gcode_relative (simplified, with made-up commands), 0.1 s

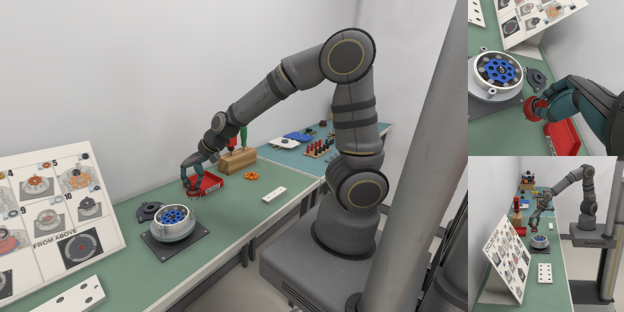R 445 181 108, -1 0 -100, 83 55 -1, 12, tips 13 28 104, 18 53 106, 3 51 105. Base. Camera -71 489 453, 67 -63 -39, -69 -73 -1

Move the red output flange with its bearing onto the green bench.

G91 G1 X1.1 Y-2.9 Z-9.7 A0.0 B0.1 C0.4 S0.0
